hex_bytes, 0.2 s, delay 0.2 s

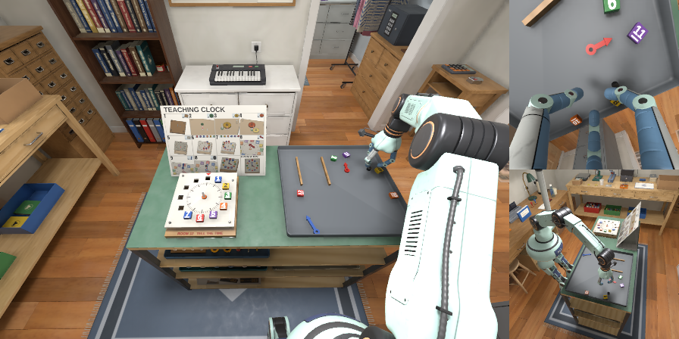R 484 601 546, 0 100 0, 87 0 49, 37, tips 0 -27 147, 23 13 147, -23 14 147. Base. Head 0 50. Camera 702, 0 77 64, 100 0 0

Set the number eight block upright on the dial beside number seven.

7E58B5931807816856BCA800800800800800800800800800800800800800800
